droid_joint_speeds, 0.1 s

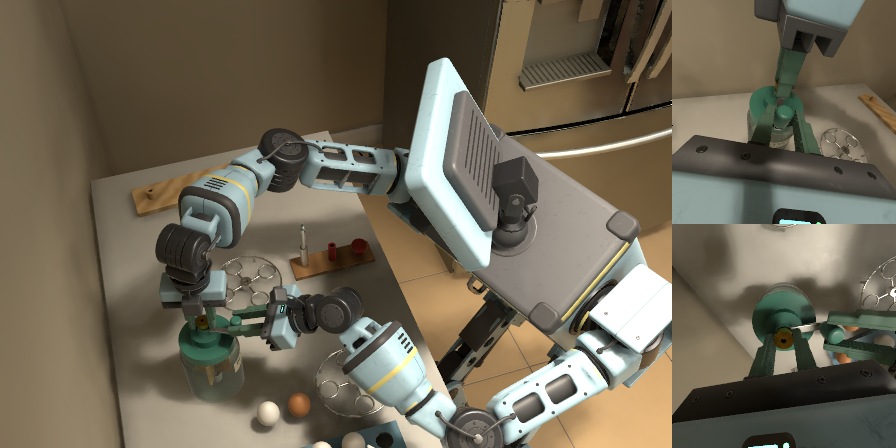R joints 149 31 -106 61 -70 99 156, 633 -280 207, 0 0 -100, -79 61 0, 25. L joints 108 -7 -64 85 -148 59 38, 583 -237 203, 61 -69 -39, -75 -66 2, 26. Torso joints 304. Base. Camera 954 520 1372, -42 -53 -74, -77 64 -1

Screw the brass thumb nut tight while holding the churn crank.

[0.00, 0.00, 0.00, 0.00, 0.00, 0.00, 0.00, 1.00, 0.00, 0.00, 0.00, 0.00, 0.00, 0.00, 0.00, 0.76, 0.000, 0.000, 0.000, 0.00]
